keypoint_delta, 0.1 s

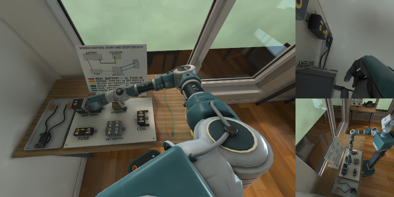R -338 513 300, -77 47 44, -57 -19 -80, 7, tips 15 31 106, 18 62 108, 7 45 64, -10 43 57, -22 41 52. Base. Head -29 57. Camera 645, 0 84 54, 100 0 0

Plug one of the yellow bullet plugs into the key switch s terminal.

R520480488504502505498498499t502498500i500502499m499499507r500498505l500499504 B500500500 E501500
